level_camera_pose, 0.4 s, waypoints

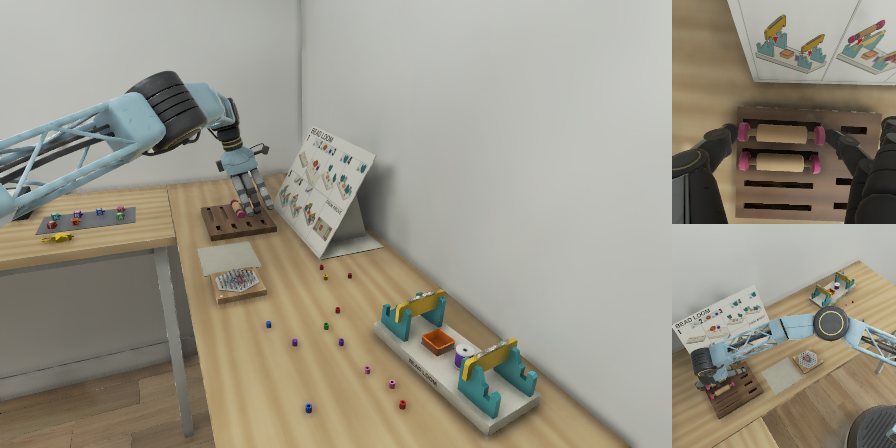R -258 475 1283, 23 97 10, 39 0 -92, 115, tips 0 -73 176, 30 123 158, 0 65 178, -30 124 158. Base. Camera 529, 1 40 92, 100 -2 0
R435619571523597510539500408115t500500500i500500500m500500500r500500500 B500500500

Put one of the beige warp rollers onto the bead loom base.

R446611554523597508530501405098t500527500i500487510m500461496r500487510
